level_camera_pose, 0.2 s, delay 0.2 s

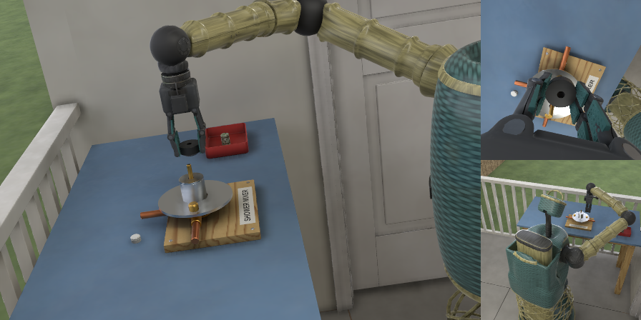R -199 541 1390, 0 100 0, 100 0 3, 44. Base. Camera 702, -6 39 92, 99 15 0
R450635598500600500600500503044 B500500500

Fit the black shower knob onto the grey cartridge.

R450632581500600500600500503035
